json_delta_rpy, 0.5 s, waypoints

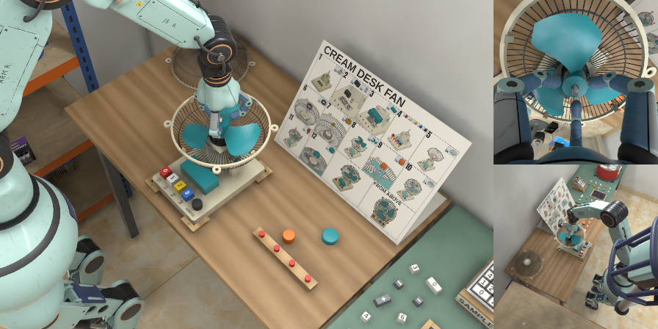R 434 -150 189, 4 2 -100, 12 -99 -1, 45, tips 0 -32 133, 26 15 133, -25 15 133. Base. Camera -75 -794 1168, 39 43 -81, 74 -67 0

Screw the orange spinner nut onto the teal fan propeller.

{"arm": {"position": {"x": -6.6, "y": -73.9, "z": 40.1}, "rotation": {"roll": -0.4, "pitch": 0.6, "yaw": 36.8}, "grip": 0.36, "thumb": {"thumb_x": 0.0, "thumb_y": -0.8, "thumb_z": 0.4}, "index": {"index_x": 2.5, "index_y": 1.5, "index_z": 0.6}, "middle": {"middle_x": -3.2, "middle_y": 1.4, "middle_z": 1.0}}, "base": {"forward": 0.0, "left": -0.1, "turn_left": 0.0}}
